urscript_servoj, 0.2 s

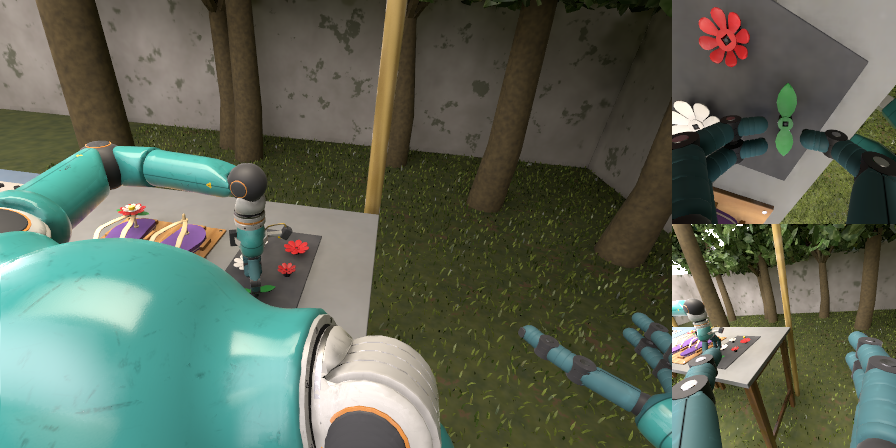R joints 1 30 98 128 129 -88 67, 232 -452 256, 87 48 -7, 48 -88 -8, 126, tips 0 -75 146, 12 74 147, -12 74 147. L joints 104 54 -69 120 -91 91 -58, 413 77 34, 0 0 -100, -84 -54 0, 29, tips 0 23 130, 12 -23 131, -12 -23 131. Torso joints 381. Base. Camera -135 -252 551, 83 23 -50, 30 -95 6
servoj([0.0222, 0.5187, 1.7018, 2.2401, 2.2444, -1.5417, 1.1657]) # right
rq_move(0) # right
set_thumb([0.000, -0.075, 0.146]) # right
set_index([0.012, 0.074, 0.147]) # right
set_middle([-0.012, 0.074, 0.147]) # right
servoj([1.8182, 0.9341, -1.2108, 2.0872, -1.5849, 1.5905, -1.0128]) # left
rq_move(197) # left
set_thumb([0.000, 0.023, 0.130]) # left
set_index([0.012, -0.023, 0.131]) # left
set_middle([-0.012, -0.023, 0.131]) # left
set_torso([0.381])
set_base([0.000, 0.000, 0.0000])

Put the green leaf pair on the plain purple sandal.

servoj([1.7928, 0.9312, -1.2259, 2.0885, -1.6207, 1.5721, -1.0070]) # left
set_base([0.000, 0.000, 0.0001])
